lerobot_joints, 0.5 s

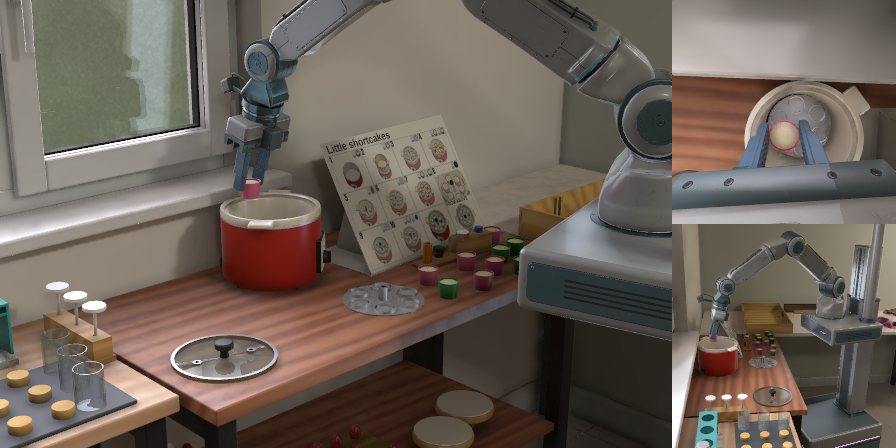R joints -22 50 -18 78 14 39 9, 720 115 863, 26 -3 -96, -11 -99 0, 34. Torso joints 483. Base. Camera -368 1484 1343, 53 -79 -31, -83 -55 -1
{"j1.pos": -22.0, "j2.pos": 49.8, "j3.pos": -17.7, "j4.pos": 78.1, "j5.pos": 13.8, "j6.pos": 39.5, "j7.pos": 8.7, "grip.pos": 31, "t1.pos": 483.3, "forward.pos": 0.0, "left.pos": 0.0, "turn_left.pos": 0.0}

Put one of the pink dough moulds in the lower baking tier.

{"j1.pos": -16.4, "j2.pos": 52.3, "j3.pos": -15.0, "j4.pos": 73.3, "j5.pos": 14.0, "j6.pos": 40.7, "j7.pos": 2.3, "grip.pos": 29, "t1.pos": 483.3, "forward.pos": 0.0, "left.pos": 0.0, "turn_left.pos": 0.0}
